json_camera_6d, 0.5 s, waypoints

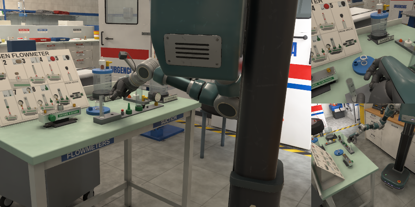R -184 -22 1245, -68 73 11, -16 -29 95, 17, tips 17 24 107, 17 69 107, 6 43 74, -10 40 66, -21 39 59. Base. Camera 395, 2 -97 -25
{"arm": {"position": [-0.184, -0.022, 1.245], "rotation": [-0.718, -0.624, -0.307, -0.155, -0.286, 0.946], "gripper": 0.017, "thumb": [0.017, 0.024, 0.107], "index": [0.017, 0.069, 0.107], "middle": [0.006, 0.043, 0.074], "ring": [-0.010, 0.040, 0.066], "little": [-0.021, 0.039, 0.059]}, "base": [0.000, 0.000, 0.000]}

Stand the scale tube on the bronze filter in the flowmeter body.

{"arm": {"position": [-0.185, 0.007, 1.254], "rotation": [-0.588, -0.771, -0.245, -0.076, -0.249, 0.965], "gripper": 0.017, "thumb": [0.017, 0.024, 0.107], "index": [0.017, 0.069, 0.107], "middle": [0.006, 0.043, 0.075], "ring": [-0.010, 0.040, 0.066], "little": [-0.021, 0.039, 0.059]}, "base": [0.000, 0.000, 0.000]}
